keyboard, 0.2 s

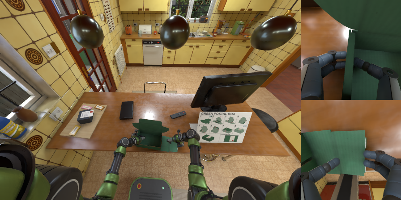R 204 909 310, -13 99 2, 98 13 -15, 50, tips 0 -32 130, 12 35 132, -12 35 132. L -106 914 393, 9 75 66, 99 0 -14, 10, tips 0 12 128, 12 -15 131, -12 -15 130. Base. Camera 927, 0 74 68, 100 0 0

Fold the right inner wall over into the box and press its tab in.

R> a14 r22 w2 j3 x14 index 0 -1 0 middle 0 -1 1 L> x1
